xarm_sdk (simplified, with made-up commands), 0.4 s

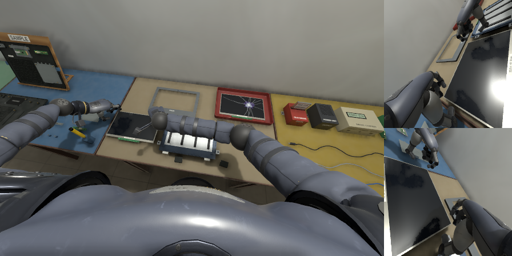R 462 228 41, 14 3 -99, 81 57 13, 31, tips 16 15 108, 16 79 108, 6 43 74, -10 40 66, -21 39 60. L 480 477 41, 14 -6 -99, -70 70 -14, 32, tips 15 -14 109, 16 -79 109, 6 -44 74, -10 -40 66, -21 -39 60. Base. Head 5 62. Camera 114 7 649, 47 4 -88, 9 -100 0
right.set_servo_cartesian([462.3, 227.6, 41.1, 172.4, 3.1, 125.0])
right.set_gripper_position(278)
right.move_thumb(15.7, 14.9, 108.0)
right.move_index(16.1, 79.1, 108.5)
right.move_middle(6.0, 43.5, 74.1)
right.move_ring(-9.9, 40.2, 66.1)
right.move_little(-21.4, 39.1, 59.5)
left.set_servo_cartesian([479.9, 476.9, 41.4, -171.9, 3.0, -134.4])
left.set_gripper_position(287)
left.move_thumb(15.2, -13.9, 108.8)
left.move_index(15.5, -78.9, 109.4)
left.move_middle(6.1, -43.7, 74.0)
left.move_ring(-9.7, -40.5, 65.8)
left.move_little(-21.5, -39.2, 59.7)
base.move(0.0, 0.0, 0.0)
head.move(4.9, 62.0)

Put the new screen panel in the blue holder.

right.set_servo_cartesian([462.5, 228.4, 29.4, 172.4, 3.0, 125.0])
right.set_gripper_position(277)
right.move_thumb(15.6, 14.8, 108.0)
right.move_index(16.1, 79.2, 108.5)
right.move_ring(-9.9, 40.2, 65.3)
right.move_little(-21.1, 39.2, 59.5)
left.set_servo_cartesian([479.8, 477.0, 30.7, -172.0, 3.0, -134.4])
left.move_thumb(15.7, -14.3, 108.3)
left.move_index(15.5, -78.8, 109.4)
left.move_middle(6.1, -43.8, 74.0)
left.move_ring(-9.7, -40.6, 65.8)
left.move_little(-21.4, -39.2, 59.7)
